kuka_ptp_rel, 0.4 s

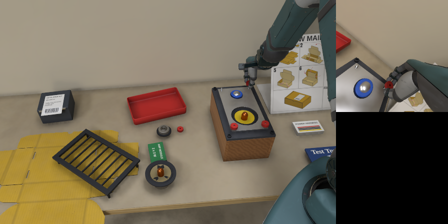R joints 48 48 102 -7 0, 468 -438 161, 0 0 -100, 66 -75 0, 16, tips 14 31 124, 23 62 125, 6 62 125. Torso joints 795. Base. Camera 110 386 839, 49 -53 -69, -75 -66 -3

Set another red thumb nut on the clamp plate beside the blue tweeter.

PTP_REL {A1 -0.02, A2 0.72, A3 -0.21, A4 -0.51, A5 0.01}
GRIP(1.2)
